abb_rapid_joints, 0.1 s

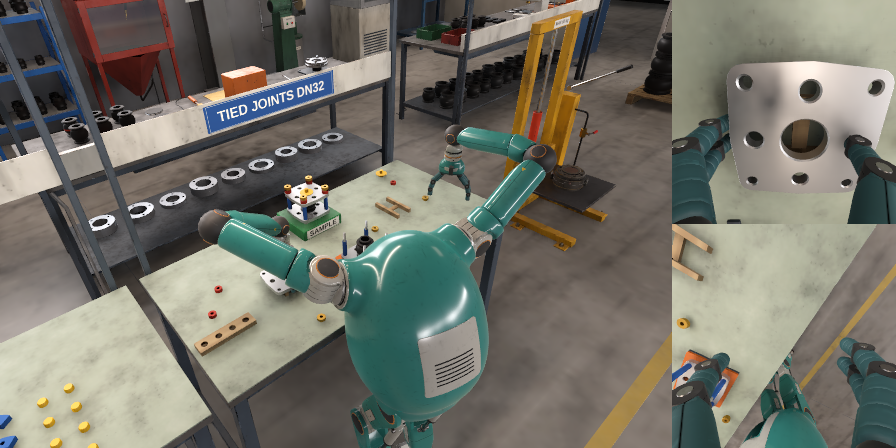R joints 29 124 -3 111 123 -86 155, 366 -413 222, 0 0 -100, -66 -75 0, 121, tips 0 -70 145, 12 68 146, -12 68 147. L joints 125 74 -121 120 -81 56 73, 419 235 27, 0 -2 -100, 98 19 0, 112, tips 0 69 145, 12 -60 146, -12 -59 146. Torso joints 441. Base. Camera -786 547 1111, 76 -32 -57, -42 -90 -5
T_ROB_R: MoveAbsJ [28.9,123.7,-2.8,110.6,123.3,-86.3,155.2], vmax, fine, tool0;
T_ROB_R: g_MoveTo 120.8;
T_ROB_R: Set_thumb [0.0,-69.8,145.1];
T_ROB_R: Set_index [11.5,68.5,146.4];
T_ROB_R: Set_middle [-11.5,67.9,146.5];
T_ROB_L: MoveAbsJ [125.4,74.3,-121.0,120.5,-81.2,55.9,73.3], vmax, fine, tool0;
T_ROB_L: g_MoveTo 111.7;
T_ROB_L: Set_thumb [0.0,69.4,145.2];
T_ROB_L: Set_index [11.5,-59.5,146.5];
T_ROB_L: Set_middle [-11.5,-59.4,146.2];
Set_torso [441.0];
Set_base [0.0,0.0,0.0];

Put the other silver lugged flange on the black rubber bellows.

T_ROB_R: MoveAbsJ [28.9,123.7,-2.8,110.7,123.3,-86.3,155.3], vmax, fine, tool0;
T_ROB_R: g_MoveTo 120.4;
T_ROB_R: Set_thumb [0.0,-69.4,145.2];
T_ROB_R: Set_index [11.5,67.7,146.6];
T_ROB_R: Set_middle [-11.5,67.6,146.6];
T_ROB_L: MoveAbsJ [125.4,74.3,-121.0,120.2,-80.8,56.1,73.3], vmax, fine, tool0;
T_ROB_L: g_MoveTo 94.3;
T_ROB_L: Set_thumb [0.0,36.2,147.2];
T_ROB_L: Set_index [11.5,-38.6,148.0];
T_ROB_L: Set_middle [-11.5,-38.0,147.8];
Set_base [-0.1,0.0,0.0];
